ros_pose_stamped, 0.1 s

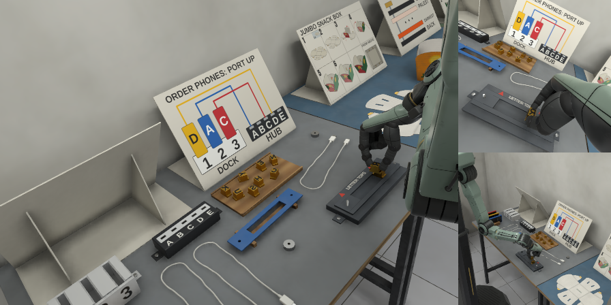R 230 -441 70, -2 22 -98, 94 -32 -10, 7, tips 20 37 148, 21 73 150, 8 54 76, -13 51 67. Base. Camera 115 357 660, 48 -68 -56, -86 -49 -14
pose: {position: {x: 0.2303, y: -0.4414, z: 0.0704}, orientation: {x: -0.812, y: -0.573, z: -0.054, w: 0.097}}
gripper: {position: 0.0072}
thumb: {thumb_x: 0.0195, thumb_y: 0.0374, thumb_z: 0.1484}
index: {index_x: 0.0210, index_y: 0.0734, index_z: 0.1502}
middle: {middle_x: 0.0085, middle_y: 0.0540, middle_z: 0.0760}
ring: {ring_x: -0.0134, ring_y: 0.0513, ring_z: 0.0671}
base: {forward: 0.0000, left: 0.0000, turn_left: 0.000}

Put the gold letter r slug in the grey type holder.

pose: {position: {x: 0.2294, y: -0.4420, z: 0.0658}, orientation: {x: -0.811, y: -0.573, z: -0.053, w: 0.101}}
gripper: {position: 0.0000}
thumb: {thumb_x: 0.0205, thumb_y: 0.0475, thumb_z: 0.1458}
index: {index_x: 0.0222, index_y: 0.0642, index_z: 0.1478}
middle: {middle_x: 0.0084, middle_y: 0.0535, middle_z: 0.0762}
ring: {ring_x: -0.0134, ring_y: 0.0511, ring_z: 0.0676}
base: {forward: -0.0001, left: 0.0000, turn_left: 0.000}
